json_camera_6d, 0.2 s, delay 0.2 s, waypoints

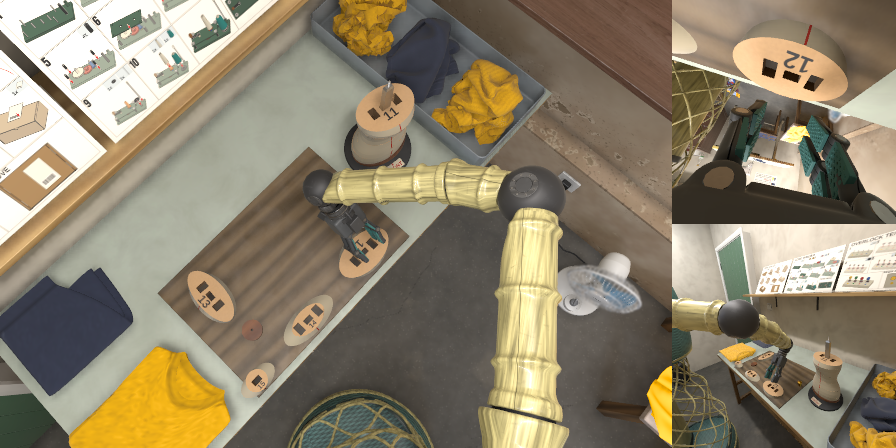R 83 56 1371, 51 61 61, 66 -73 18, 55. Base. Camera 1452, -1 -26 -97
{"arm": {"position": [0.083, 0.056, 1.371], "rotation": [-0.551, -0.307, 0.776, 0.658, -0.732, 0.177], "gripper": 0.055}, "base": [0.000, 0.000, 0.000]}

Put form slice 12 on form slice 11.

{"arm": {"position": [0.082, 0.069, 1.396], "rotation": [-0.538, -0.327, 0.777, 0.685, -0.707, 0.176], "gripper": 0.055}, "base": [0.000, 0.000, -0.001]}
